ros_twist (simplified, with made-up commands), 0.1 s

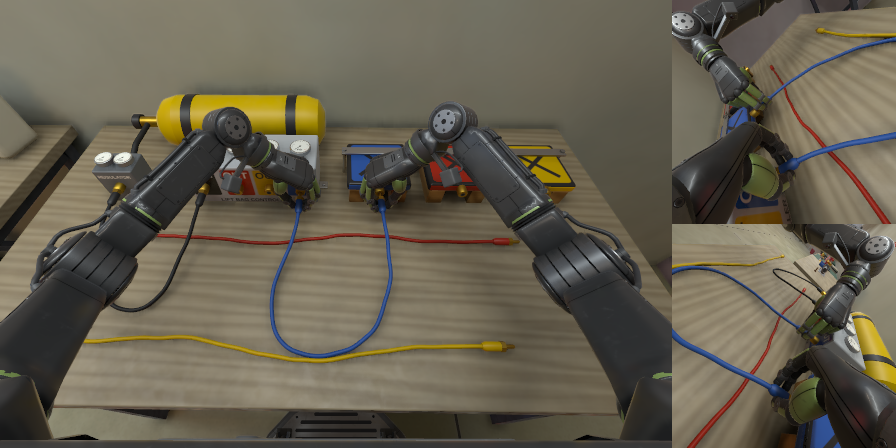R 538 -98 904, 2 -1 -100, -2 100 -1, 11, tips 15 31 124, 24 57 126, 7 57 125, -10 43 56, -22 41 51. L 542 84 899, 7 1 -100, 0 100 1, 11, tips 15 -35 123, 23 -61 125, 6 -61 125, -10 -43 56, -22 -41 51. Base. Head 0 53. Camera 99 0 1418, 60 0 -80, 0 -100 0

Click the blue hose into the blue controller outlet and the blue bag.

right_twist: {linear: {x: 0.000, y: 0.000, z: 0.000}, angular: {x: 0.00, y: 0.00, z: 0.00}}
right_gripper: {position: 0.000}
right_thumb: {thumb_x: 0.000, thumb_y: 0.000, thumb_z: 0.000}
right_index: {index_x: 0.000, index_y: 0.000, index_z: 0.000}
right_middle: {middle_x: 0.000, middle_y: 0.000, middle_z: 0.000}
right_ring: {ring_x: 0.000, ring_y: 0.000, ring_z: 0.000}
right_little: {little_x: 0.000, little_y: 0.000, little_z: 0.000}
left_twist: {linear: {x: 0.007, y: 0.000, z: 0.001}, angular: {x: 0.00, y: 0.00, z: 0.00}}
left_gripper: {position: 0.000}
left_thumb: {thumb_x: 0.000, thumb_y: 0.000, thumb_z: 0.000}
left_index: {index_x: 0.000, index_y: 0.000, index_z: 0.000}
left_middle: {middle_x: 0.000, middle_y: 0.000, middle_z: 0.000}
left_ring: {ring_x: 0.000, ring_y: 0.000, ring_z: 0.000}
left_little: {little_x: 0.000, little_y: 0.000, little_z: 0.000}
cmd_vel: {linear: {x: 0.000, y: 0.000}, angular: {z: 0.00}}
head: {pan: 0.00, tilt: 0.00}
